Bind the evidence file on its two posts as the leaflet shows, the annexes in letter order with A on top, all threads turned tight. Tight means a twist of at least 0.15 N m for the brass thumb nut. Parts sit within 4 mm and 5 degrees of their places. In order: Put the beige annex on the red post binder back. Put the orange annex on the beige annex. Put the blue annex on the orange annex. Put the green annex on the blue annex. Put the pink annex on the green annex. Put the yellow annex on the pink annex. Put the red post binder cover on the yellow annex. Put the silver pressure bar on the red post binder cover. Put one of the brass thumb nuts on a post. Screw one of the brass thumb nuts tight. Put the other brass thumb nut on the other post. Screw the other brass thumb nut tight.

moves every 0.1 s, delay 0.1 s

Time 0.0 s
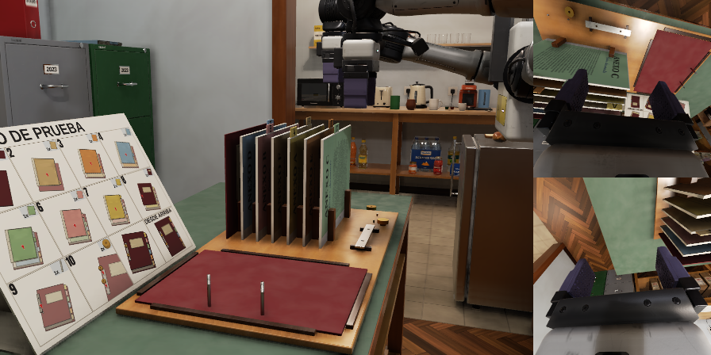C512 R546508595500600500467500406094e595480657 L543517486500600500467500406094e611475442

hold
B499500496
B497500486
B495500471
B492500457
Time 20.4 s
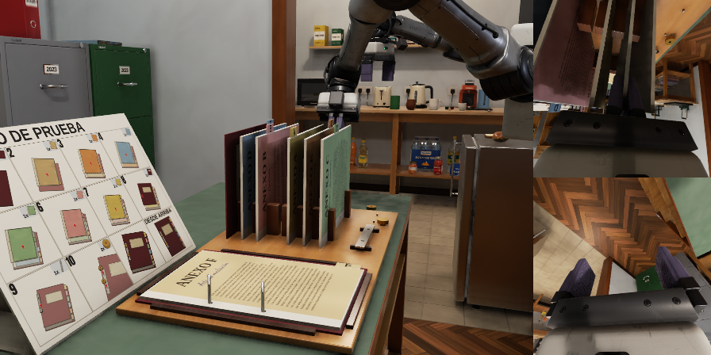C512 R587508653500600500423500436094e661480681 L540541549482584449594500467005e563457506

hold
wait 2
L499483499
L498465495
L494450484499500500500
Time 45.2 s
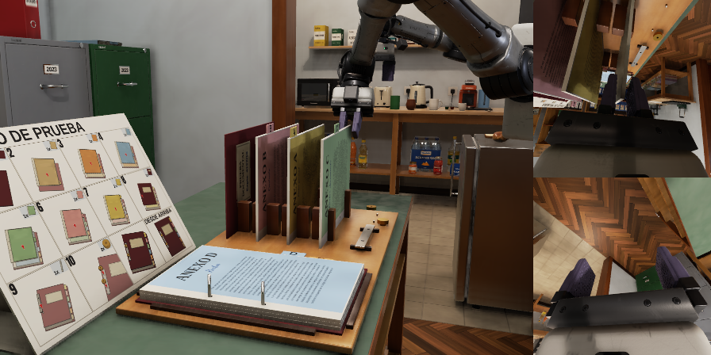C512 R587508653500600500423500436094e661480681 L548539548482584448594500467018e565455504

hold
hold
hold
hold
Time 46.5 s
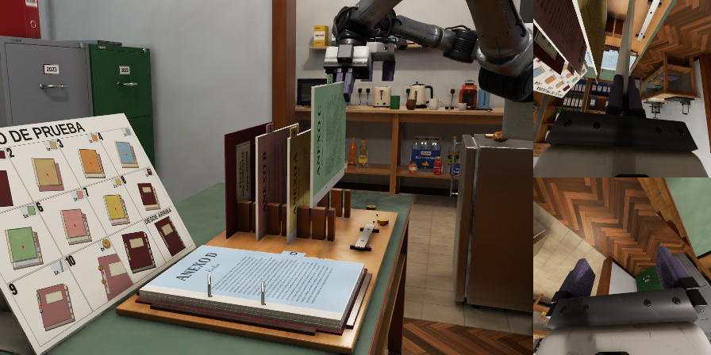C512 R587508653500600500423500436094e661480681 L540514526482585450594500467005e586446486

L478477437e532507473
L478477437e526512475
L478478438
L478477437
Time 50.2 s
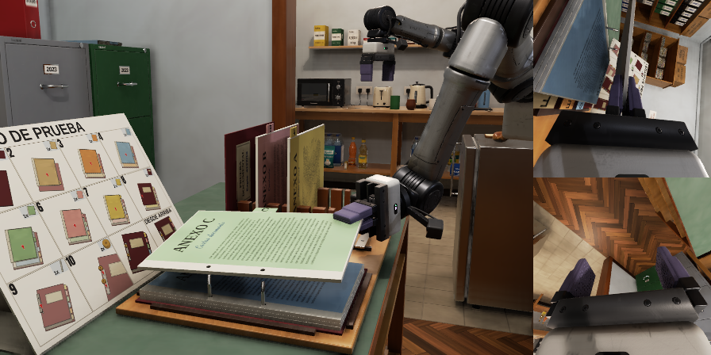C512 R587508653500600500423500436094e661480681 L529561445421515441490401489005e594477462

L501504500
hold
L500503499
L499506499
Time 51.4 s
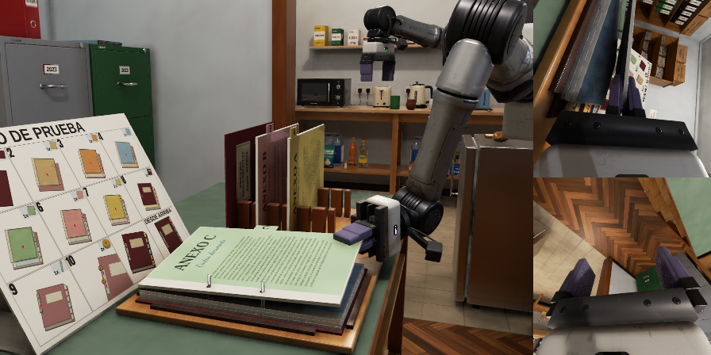C512 R587508653500600500423500436094e661480681 L530569445420514442491401489005e588485464

L500500500500500500511
hold
hold
hold
hold
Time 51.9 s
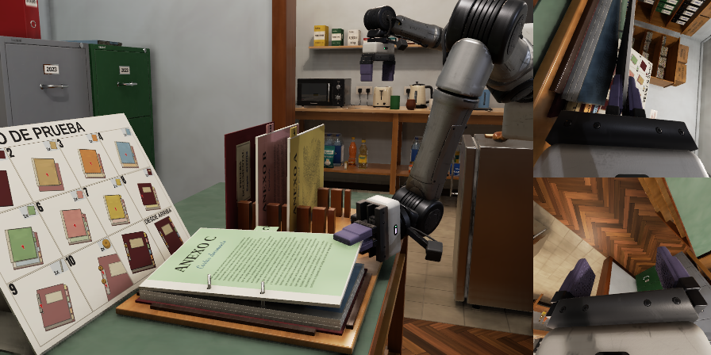C512 R587508653500600500423500436094e661480681 L530570445420514442490401489005e588484464

hold
L501500501500500500534
L502500502
L505500504
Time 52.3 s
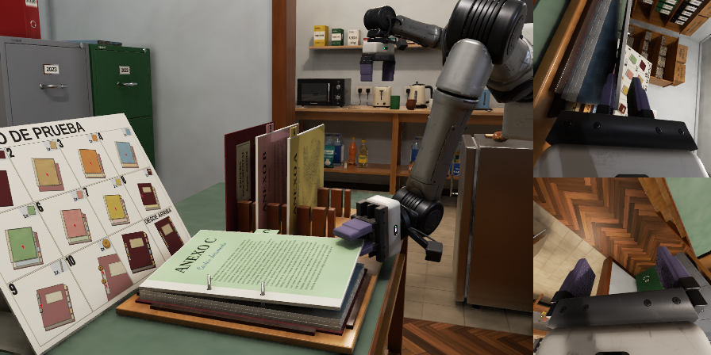C512 R587508653500600500423500436094e661480681 L530569446420514442491401489025e588485464

L507500505
L509500507
L511500509
L518500515
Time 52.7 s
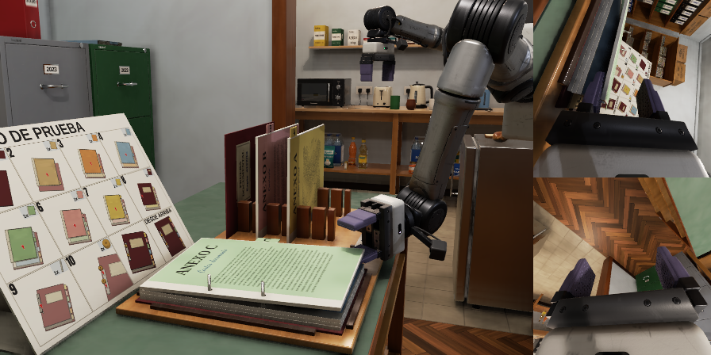C512 R587508653500600500423500436094e661480681 L532569448420514442491401489050e588484464

L527499522
L530487523503497502500
L526466518509492505500
L519449510513488507500
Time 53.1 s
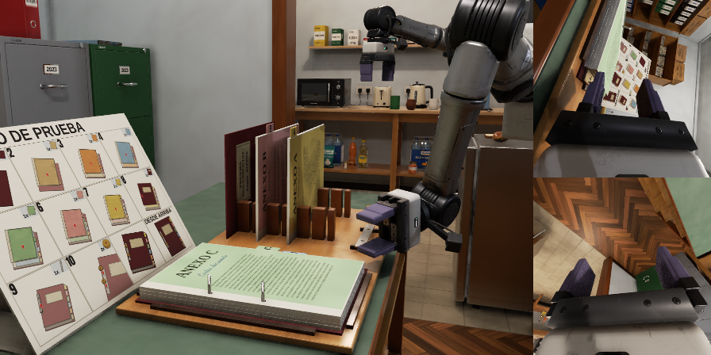C512 R587508653500600500423500436094e661480681 L542568456421514441492401487050e590483463

L512442505514487507500
L506442507515486508468
L502447512515486508500
L499453519515486508500
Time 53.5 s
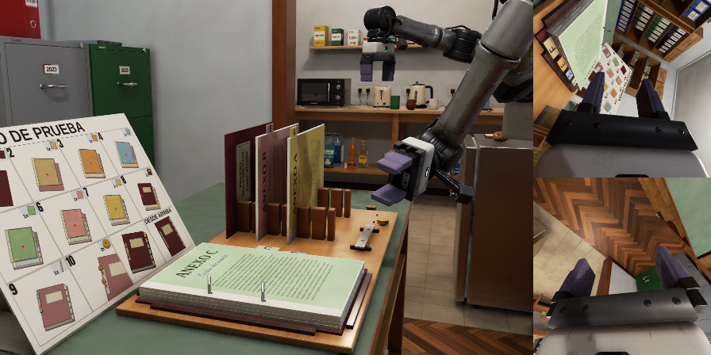C512 R587508653500600500423500436094e661480681 L548545459431520430506406467050e610467459

L496459524515486508500
L494464528515485508500
L492468531515485508500
L490471535515486509500
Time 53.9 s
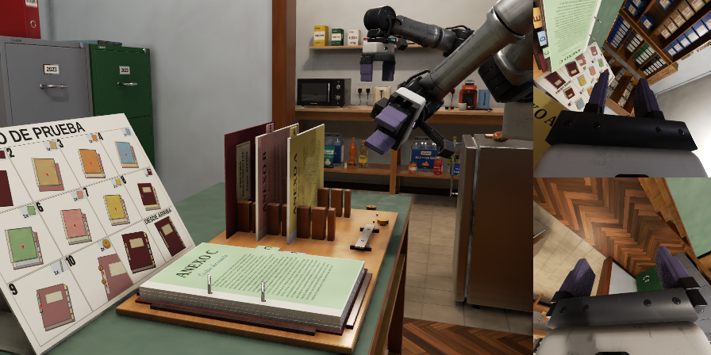C512 R587508653500600500423500436094e661480681 L547527469444530422525417450035e619464458

L489472536515486509500e473514501
L488475537515486508500e466500510
L487478540515486508500e461489517
L486482543515486508500e458487522
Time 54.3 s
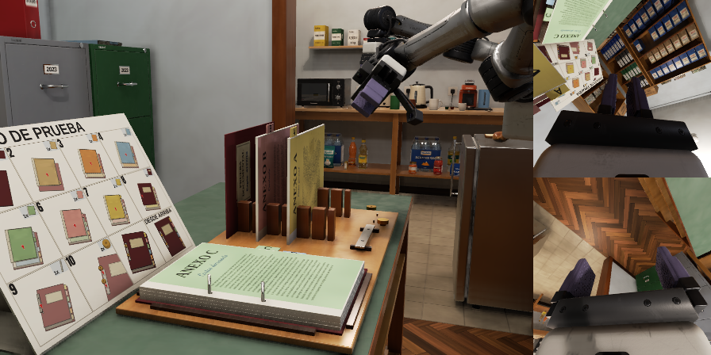C512 R587508653500600500423500436094e661480681 L543515484457542420545433441018e609469459

L486486546515485508500e457488525
L484490549516485507500e455492528
L482493551516486508500e456494531
L481496554515486508500e457495534
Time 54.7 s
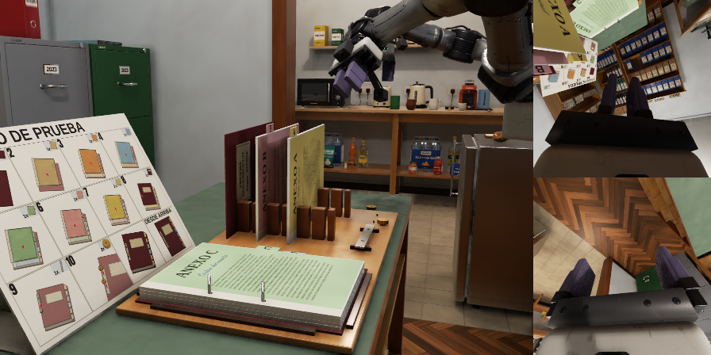C512 R587508653500600500423500436094e661480681 L538509504468556423564453439018e591464470

L481500557515486508500e457498538
L480503556515486507500e460501538
L481504553514487507500e466500537
L482506551513488507500e477484542
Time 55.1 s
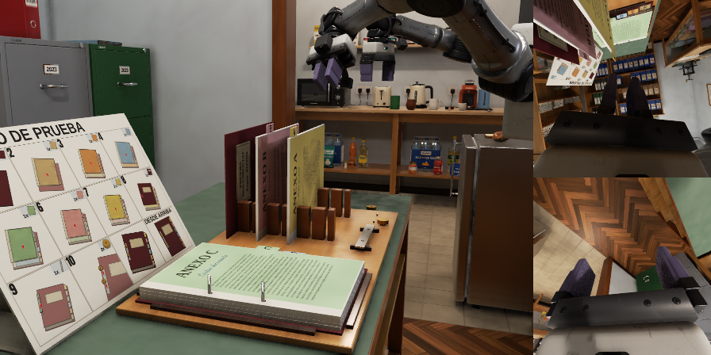C512 R587508653500600500423500436094e661480681 L530508527477569431580474447018e573463485

L482512553513488507500e486465553
L482520556513489507500e490462561
L486531552512491507500e486481554
L490537544510493505500
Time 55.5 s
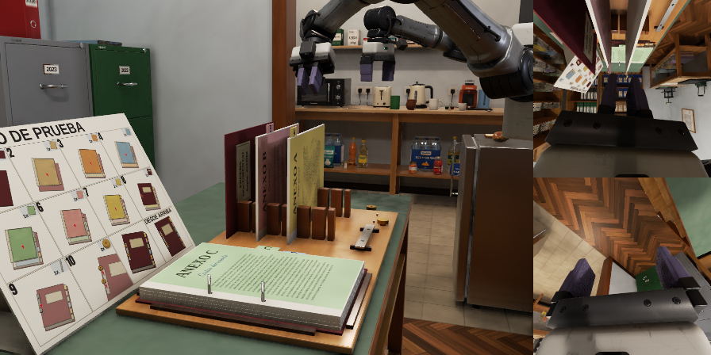C512 R586508653500600500423500436094e661480681 L523513550482579441591491459018e565452507

L494534531507495504500
L497526520504497503500
L498514509
hold
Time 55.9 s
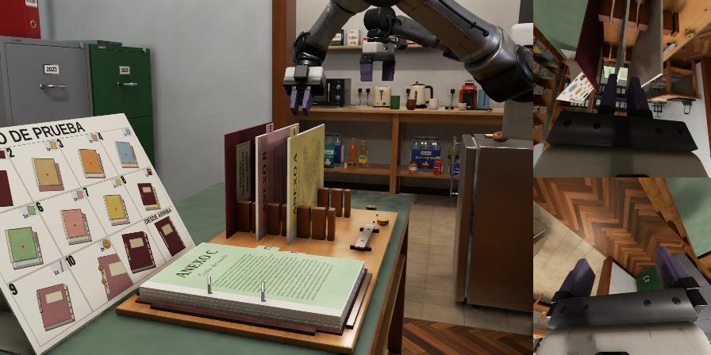C512 R587508653500600500423500436094e661480681 L520527564482583448594500467018e559454521

L499500500501500500500
hold
hold
L497514492
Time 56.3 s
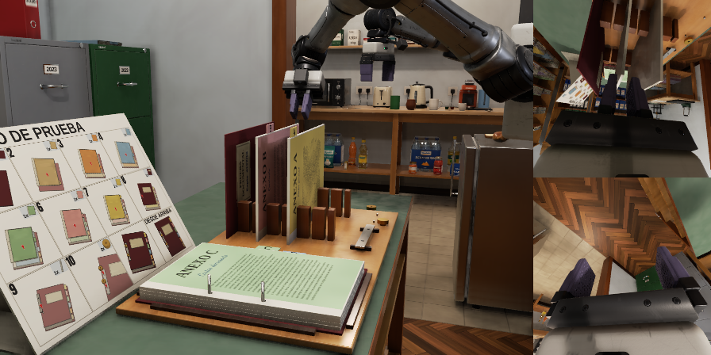C512 R587508653500600500423500436094e661480681 L520528565482584449595500467018e559454521

L494527484
L494531481
L495525484500501500482
L496516490
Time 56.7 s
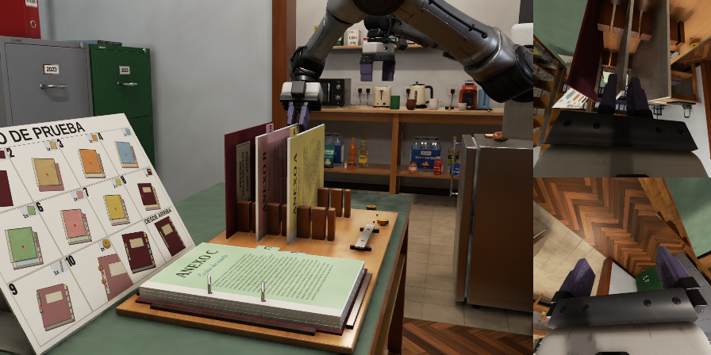C512 R587508653500600500423500436094e661480681 L518536560482584449595500467018e557459518

L498507496
L499502499
hold
hold
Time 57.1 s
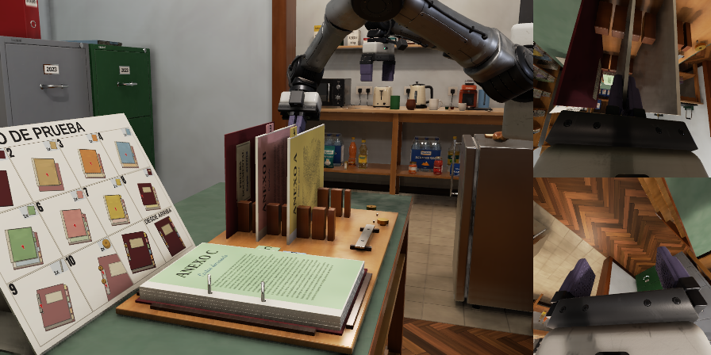C512 R587508653500600500423500436094e661480681 L517541557482584449594500467005e556461517

hold
hold
L500484499
L499465495500500501500
L495450484
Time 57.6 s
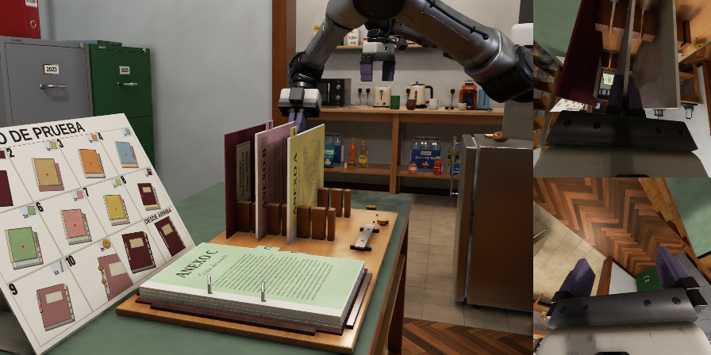C512 R587508653500600500423500436094e661480681 L517536557482584450594500467005e557460516

L490446472
L485454457
L481465446
L479473440e521502465
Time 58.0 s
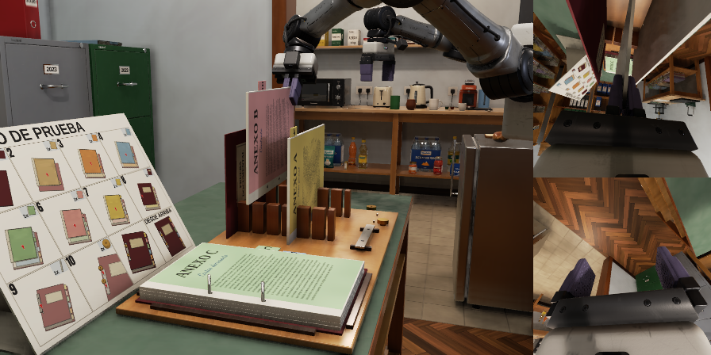C512 R587508653500600500423500436094e661480681 L512517543481584450594501467005e565456503

L478476438e521500471
L478477437e520499475
L479477437e518498480
L479476437e515498485
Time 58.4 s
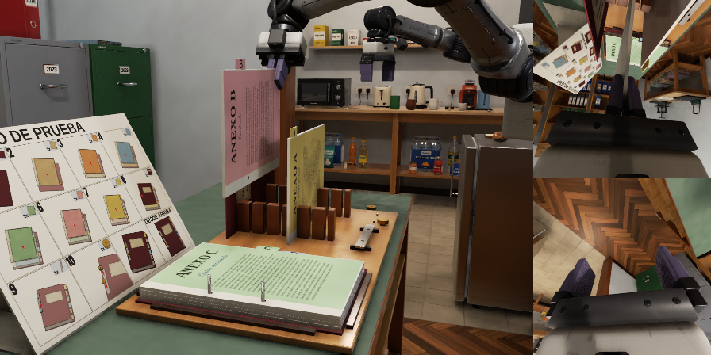C512 R587508653500600500423500436094e661480681 L503507517482585450594501466005e573457489

L478477437e512499489
L480477436497500500500e509500491
L484478436496502499500e508499493
L496482437491507497500e514495491
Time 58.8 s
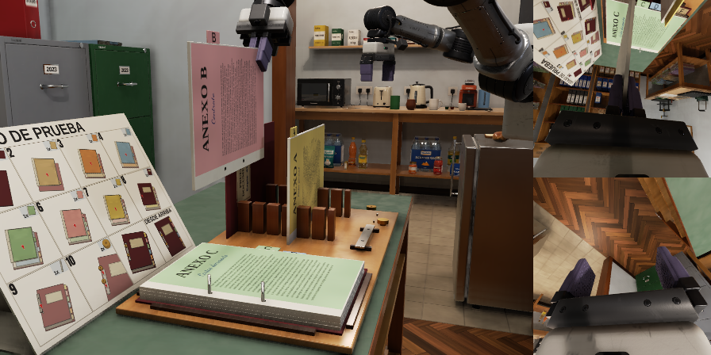C512 R587508653500600500423500436094e661480681 L495498491482584449594500466005e578458483

L509487440486511495500e523490488
L522493451482514494500
L529498462481515492500
L531501468481515491500
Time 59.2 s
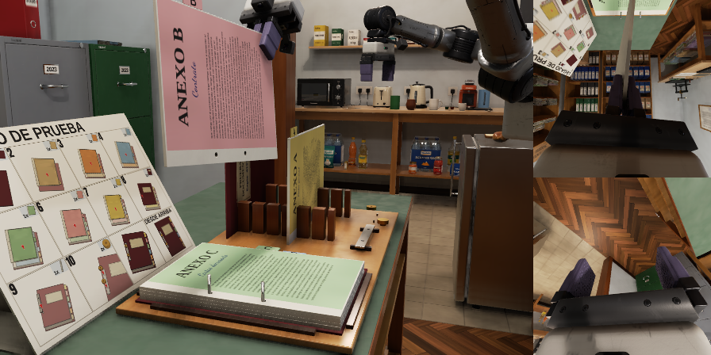C512 R587508653500600500423500436094e661480681 L500494468478575437586485451005e587455478

L531502469482515491500
L530504471482516492500
L529506473482516492500
L526511477482515491500
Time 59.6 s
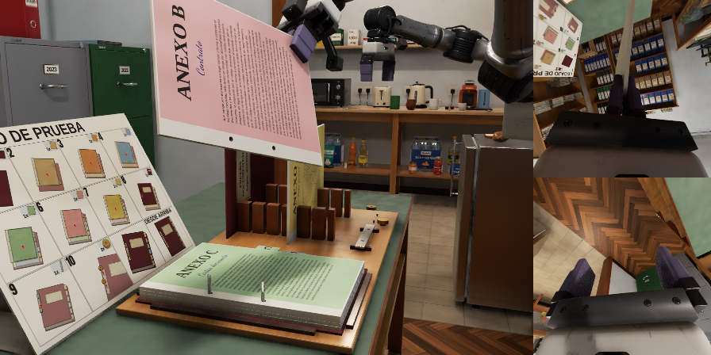C512 R587508653500600500423500436094e661480681 L512496455469560426569460440005e602449473

L522515480482515491500
L518520484482515492500
L515524487482515492500
L512530492482515492500
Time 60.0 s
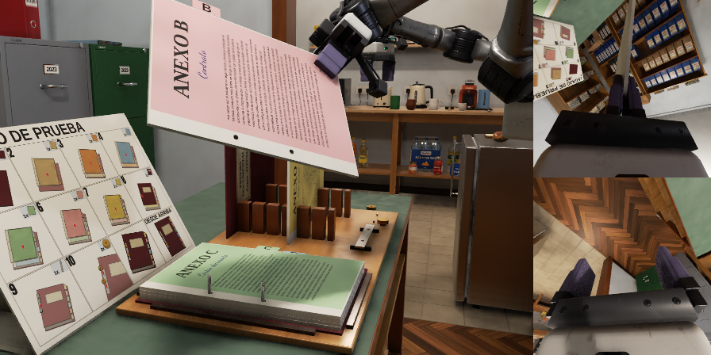C512 R587508653500600500423500436094e661480681 L521504447458544421548437439005e612446472

L510535495482515492500
L507539498483515491500
L506540499483515491500
L505541500482515492500
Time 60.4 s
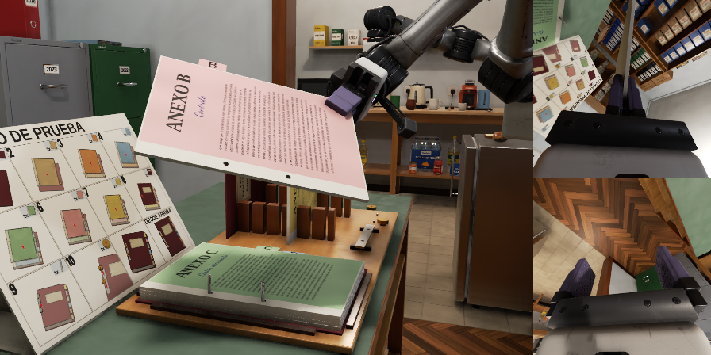C512 R587508653500600500423500436094e661480681 L525519445444530423525418449005e610448470

L505541500482515492500
L505541500482515492500e473520499
L505542500483515492500e471522500
L505546501484515493500e467529500
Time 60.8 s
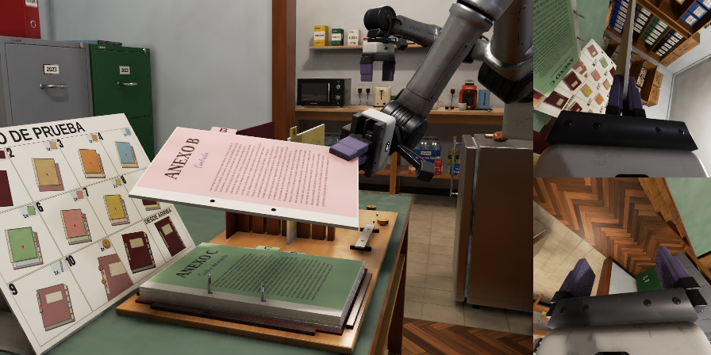C512 R587508653500600500423500436094e661480681 L528537445429519432505405469005e601456469

L505549501485513493500e466535500
L503545501490508496500
L501536500495503498500
L500522500498501500500
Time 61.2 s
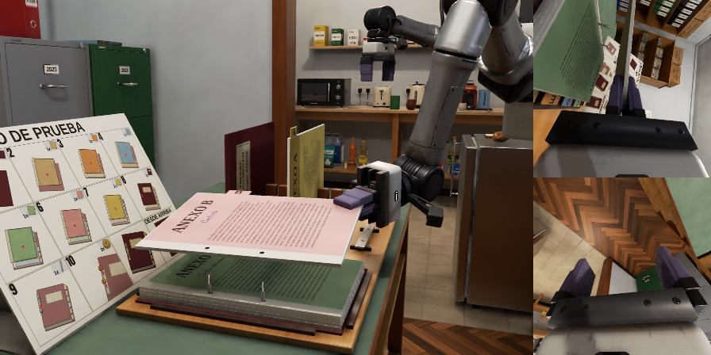C512 R587508653500600500423500436094e661480681 L529557446420514441493401487005e588470469

L500511500
L500504499
hold
hold
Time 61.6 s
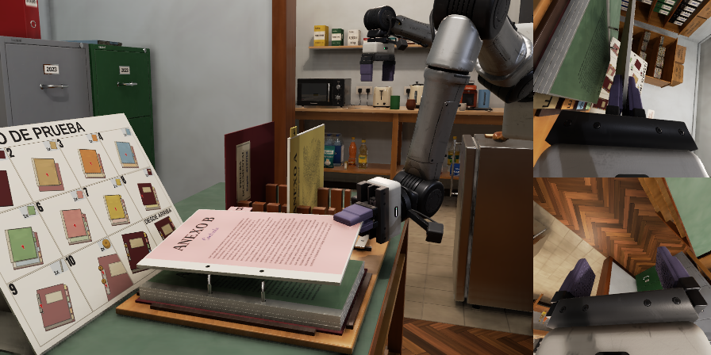C512 R587508653500600500423500436094e661480681 L529562445420514442491401488005e584475469

L499499500499500502500
hold
L500499500
hold
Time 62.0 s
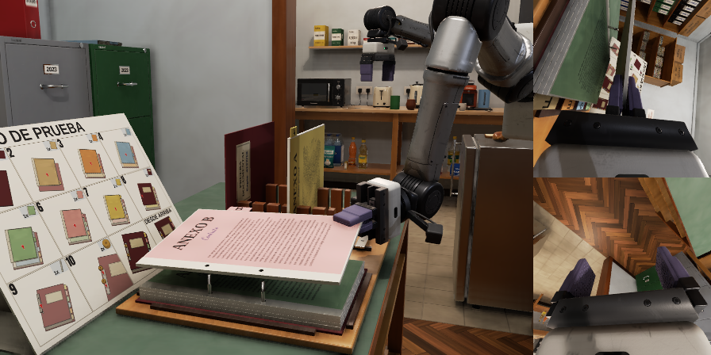C512 R587508653500600500423500436094e661480681 L529562446420513442492401488005e583476469

hold
hold
L500498500
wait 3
L500502500500500502500
L501504500
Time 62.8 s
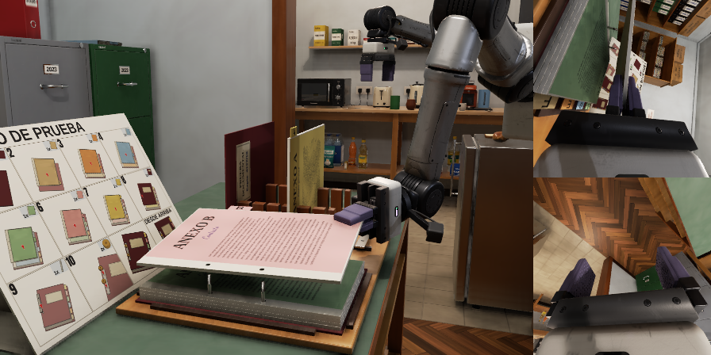C512 R587508653500600500423500436094e661480681 L530561445420513442492401488005e584475469

L501504501
L500502500
L500505500
L500510500
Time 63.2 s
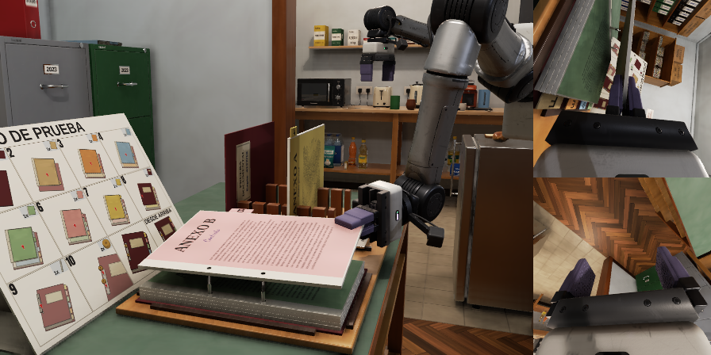C512 R587508653500600500423500436094e661480681 L530563446420513442493401488005e583477469

L499514500
L499515500
L500509500
hold
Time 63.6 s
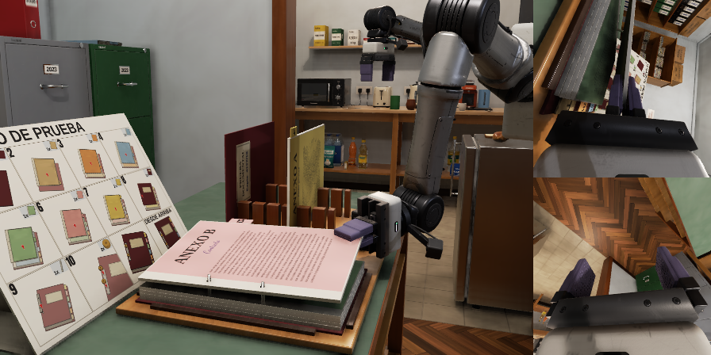C512 R587508653500600500423500436094e661480681 L530569446420513442493401488005e580482470

L500499499
hold
L500500500500500500511
hold
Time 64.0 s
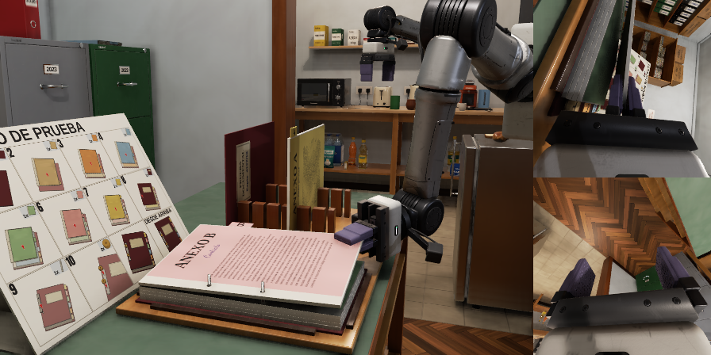C512 R587508653500600500423500436094e661480681 L530569446420513442493401488005e579483470

hold
hold
hold
hold
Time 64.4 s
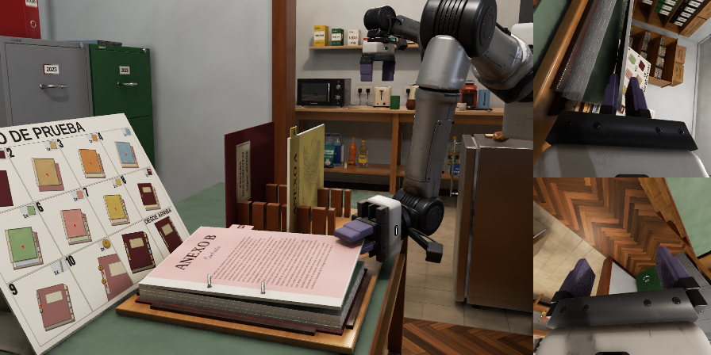C512 R587508653500600500423500436094e661480681 L530569446420513442493401488016e579483470

L500499500500500500524
L501499501
L504500503
L506500505
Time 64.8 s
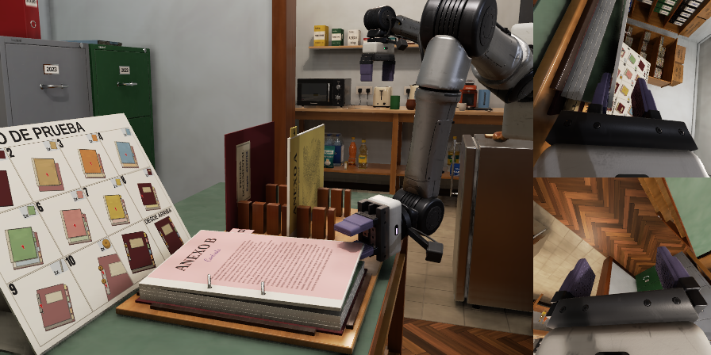C512 R587508653500600500423500436094e661480681 L530569446420513442493401488038e579482470

L508500507
L510500508
L514500511
L522499518
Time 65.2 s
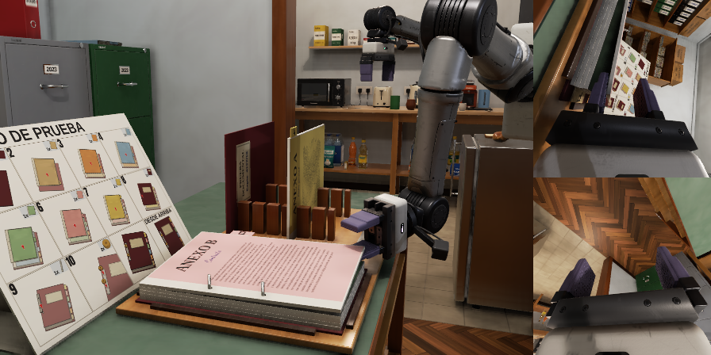C512 R586508653500600500423500436094e661480681 L534569449420513442493401488040e579482470

L529495523501499501500
L529478521505495503500
L523458514510490505500
L515444507514487507500
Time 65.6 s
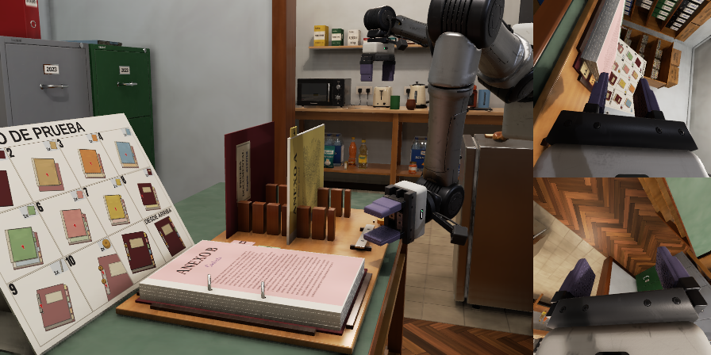C512 R587508653500600500423500436094e661480681 L545563458422514439496402483040e582479469

L509441505515487508478
L505445509515486508500
L503451515516486508500
L500457521516486508500
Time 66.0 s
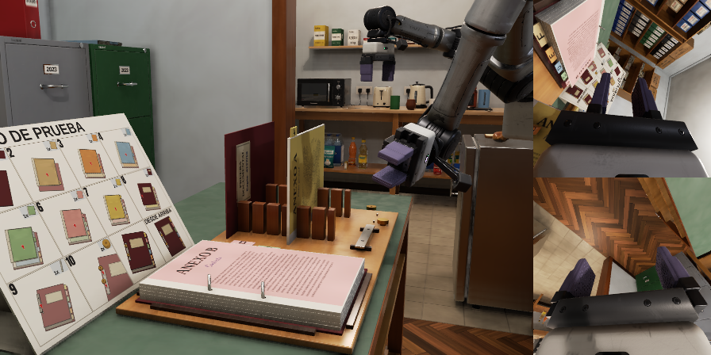C512 R587508653500600500423500436094e661480681 L549540461434521428512408463031e602459467

L498462524515486508500
L496467528515486508500
L495469531515486508500
L495471533515486508500
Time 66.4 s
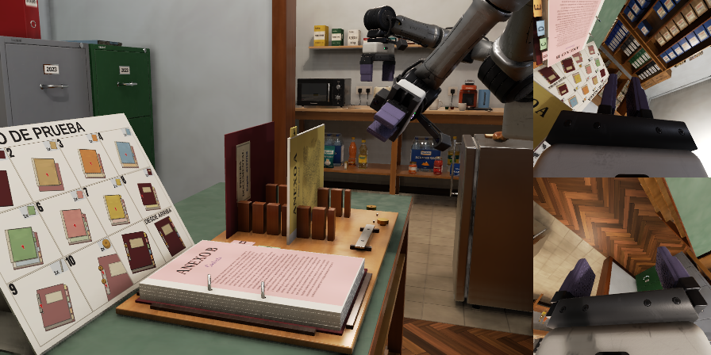C512 R587508653500600500423500436094e661480681 L548524472447532421531421447018e614453466

L495473534515486508500
L494477536515486507500
L493480538515486507500e473509504
L492484541515486508500e468495515
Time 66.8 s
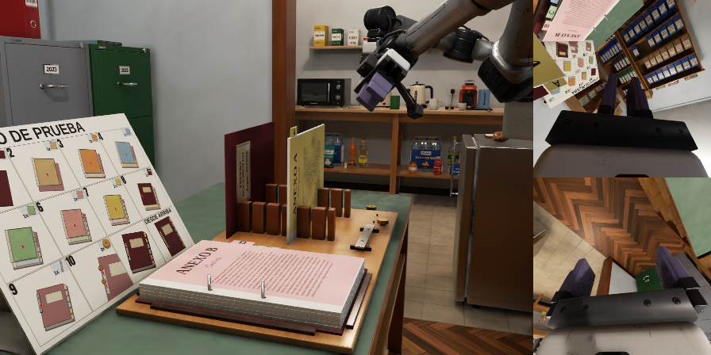C512 R587508653500600500423500436094e661480681 L546513487459545421550438439018e611458464

L492488544515486508500e466484525
L491492547515485507500e465480531
L490495549515485507500e466478535
L490499552516485508500e468477539
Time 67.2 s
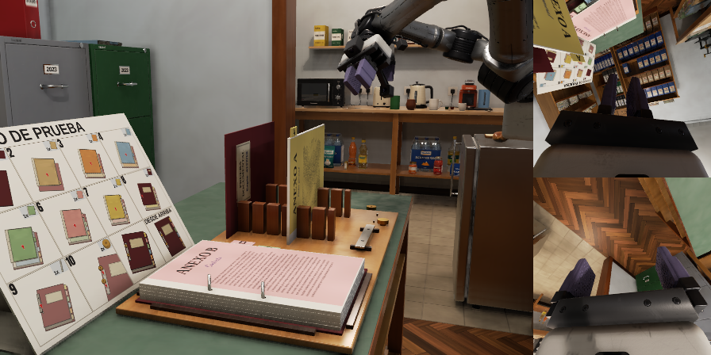C512 R587508653500600500423500436094e661480681 L543508506470559425569458440018e597453473

L490502554516486508500e472475544
L489504555515486508500e472482543
L489507556515486508500e469495536
L489514557516486507500e465506532
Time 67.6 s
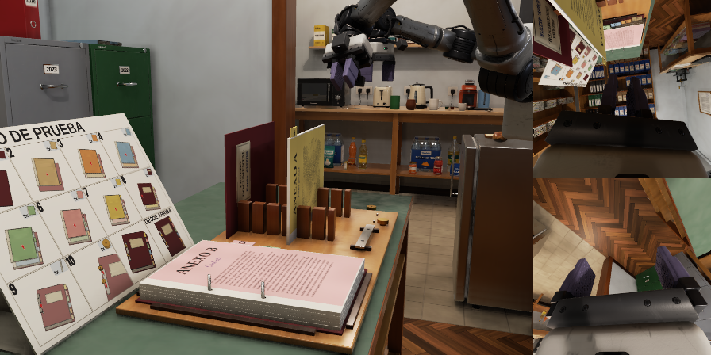C512 R587508653500600500423500436094e661480681 L540508529477571434584479449018e585444490

L489522557515487507500e465510534
L491532551513489506500
L493538543510491505500
L495536531507494503500
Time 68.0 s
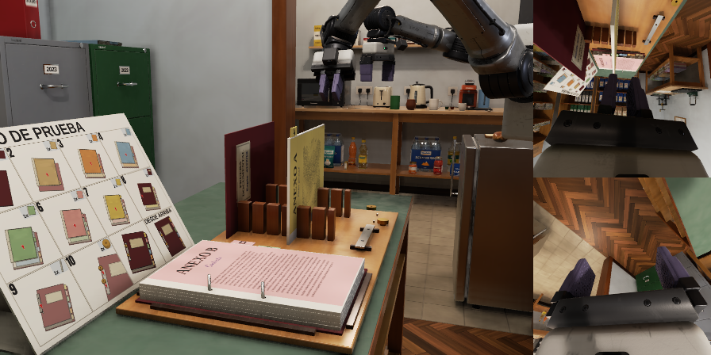C512 R586508653500600500423500436094e661480681 L536518552481582445593496462018e571447505

L497530520504496502500
L498518510
hold
hold
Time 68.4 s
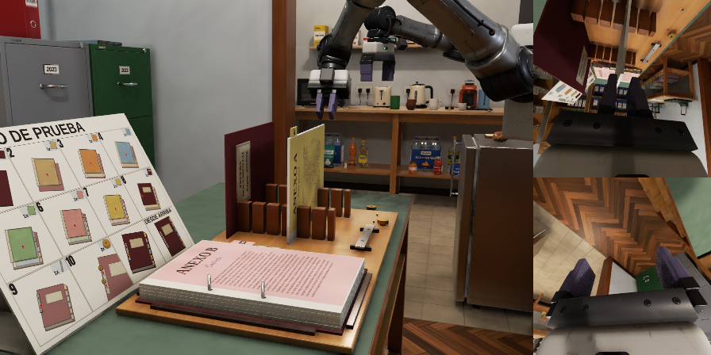C512 R587508653500600500423500436094e661480681 L535528560482584448594500467018e564450514

hold
hold
hold
L499502500
hold
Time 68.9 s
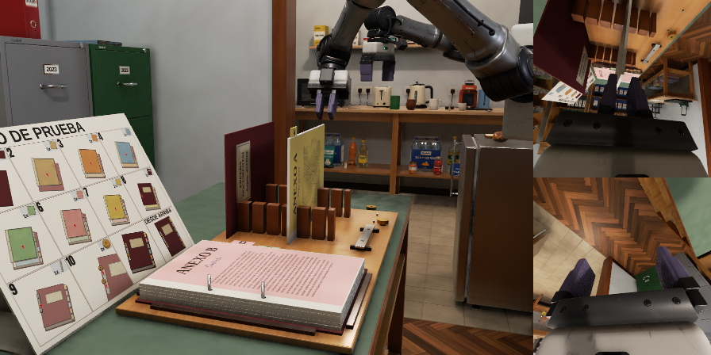C512 R587508653500600500423500436094e661480681 L535528560482584448594500467018e564450514

hold
hold
L497513491
L495526484
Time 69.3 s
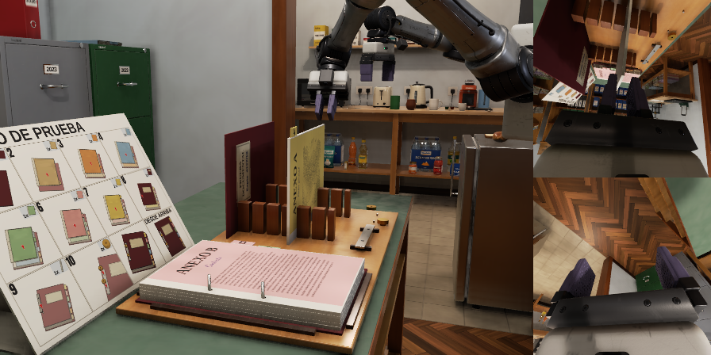C512 R587508653500600500423500436094e661480681 L535528559482584448594500467018e563450514

L494530482
L495525484501500500482
L496516490
L498507496
